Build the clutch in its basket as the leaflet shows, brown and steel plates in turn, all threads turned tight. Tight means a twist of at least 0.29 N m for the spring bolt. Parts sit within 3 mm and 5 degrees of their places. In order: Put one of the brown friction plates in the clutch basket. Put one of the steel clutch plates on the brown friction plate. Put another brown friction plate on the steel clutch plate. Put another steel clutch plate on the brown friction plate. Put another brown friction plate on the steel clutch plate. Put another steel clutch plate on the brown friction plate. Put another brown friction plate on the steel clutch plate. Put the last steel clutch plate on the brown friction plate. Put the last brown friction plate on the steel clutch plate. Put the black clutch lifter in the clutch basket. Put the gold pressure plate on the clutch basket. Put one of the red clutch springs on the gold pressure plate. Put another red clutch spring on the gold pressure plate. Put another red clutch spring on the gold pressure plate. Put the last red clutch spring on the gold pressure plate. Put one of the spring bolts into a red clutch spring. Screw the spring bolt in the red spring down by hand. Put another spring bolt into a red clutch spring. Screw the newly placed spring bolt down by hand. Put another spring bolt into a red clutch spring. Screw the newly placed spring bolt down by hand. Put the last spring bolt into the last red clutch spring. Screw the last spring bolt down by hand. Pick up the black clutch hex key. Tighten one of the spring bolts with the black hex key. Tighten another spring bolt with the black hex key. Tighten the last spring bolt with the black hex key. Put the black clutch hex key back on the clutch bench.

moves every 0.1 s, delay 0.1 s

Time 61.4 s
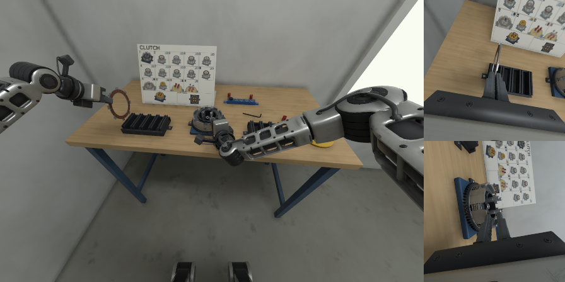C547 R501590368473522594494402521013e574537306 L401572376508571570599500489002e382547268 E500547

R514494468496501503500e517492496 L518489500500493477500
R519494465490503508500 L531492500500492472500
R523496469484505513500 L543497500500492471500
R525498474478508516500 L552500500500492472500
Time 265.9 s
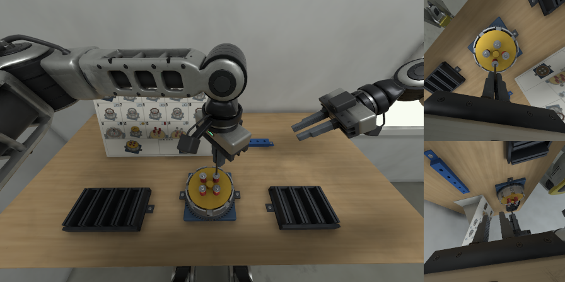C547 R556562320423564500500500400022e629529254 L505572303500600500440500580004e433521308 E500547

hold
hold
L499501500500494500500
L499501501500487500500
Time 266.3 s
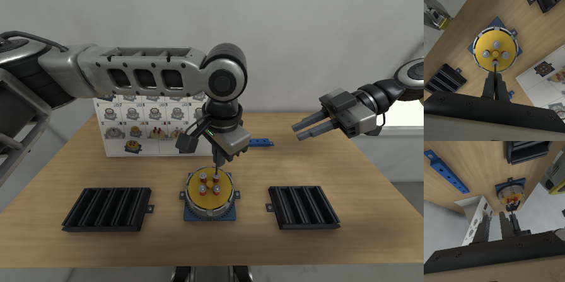C547 R556562320423564500500500400022e628529254 L505572303500600501439500579004e433520308 E500547

L499501501500489501500
L500500500
L500496500
L499491499500495500500
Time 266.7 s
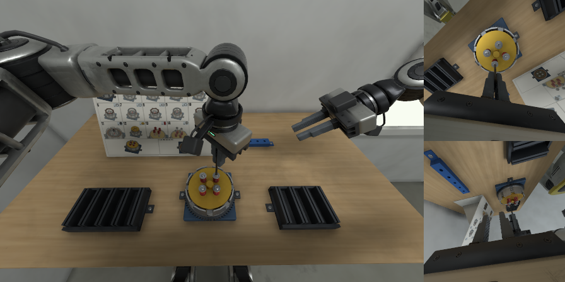C547 R556562320423564500500500400022e628529254 L505572303500600501432499573004e433520308 E500547

L498490494500475500500
L498493489500454500500
L497496487500444500500e497491499
L497499487500442500500e498488498
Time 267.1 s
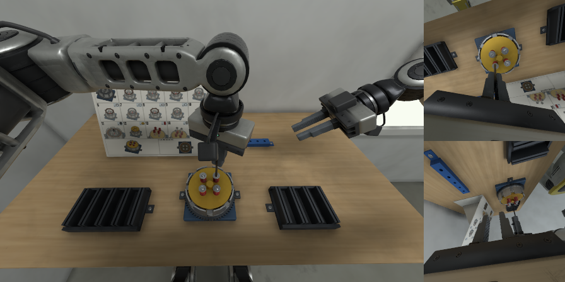C547 R556562320423564500500500400022e628529254 L504568299500600500403499526004e433517307 E500547

L497501488500442500500
L498503489499443500500
L499503491499449500500
L498503493500458500500
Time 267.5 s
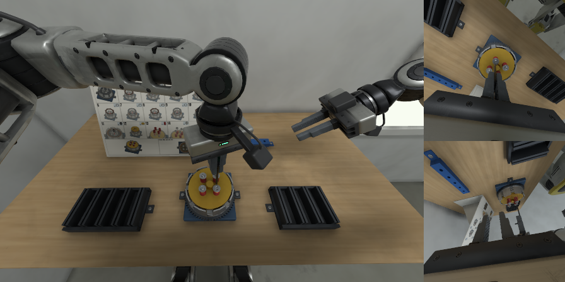C547 R556562320423564500500500400022e629529254 L504569295500600500411500455004e432514307 E500547

L499501496500475500500
hold
hold
hold
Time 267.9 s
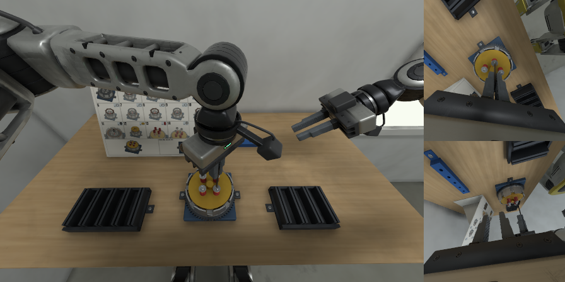C547 R556562320423564500500500400022e629529254 L503569294500600499428499430004e432513307 E500547

L500502500
L500504500501500500500
L500506500
L500506500500502500500
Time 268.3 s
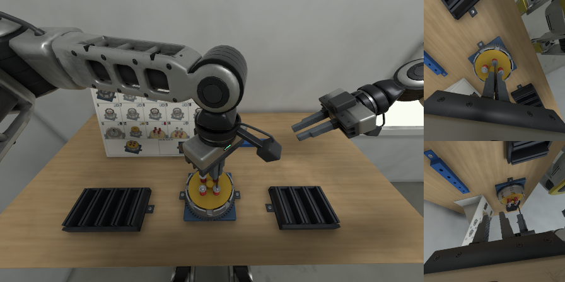C547 R556562320423564500500500400022e629529254 L503571294500600500428500430004e432514307 E500547

L500504501500512500500
L501502501500522500500e501500500
L501501500500517500500
L500501500500507500500
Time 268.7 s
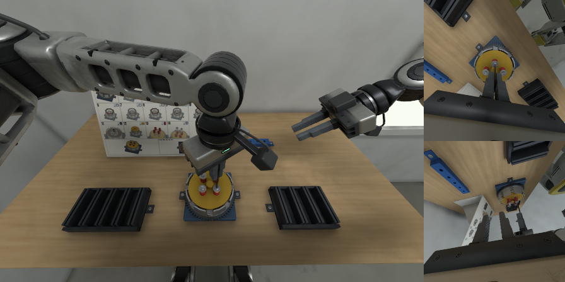C547 R556562320423564500500500400022e629529254 L503572294500600500416500446004e432514307 E500547

hold
hold
L500501500500512500500
L501501500500522500500
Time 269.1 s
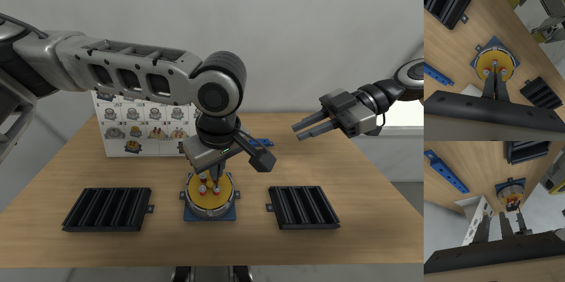C547 R556562320423564500500500400022e629529254 L504572294500600500412500453004e432514307 E500547

L501501500500517501500
L500501500500508501500
L500501500500503500500
hold
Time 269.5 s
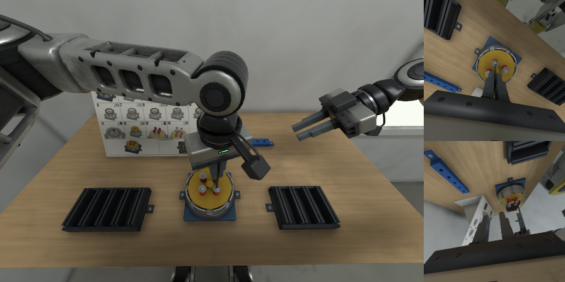C547 R556562320423564500500500400022e628529254 L504572294500600500406500466004e433515307 E500547

L500501500500503500500
L500501500500511500500
L501501500500519500500
L501501500500516501500
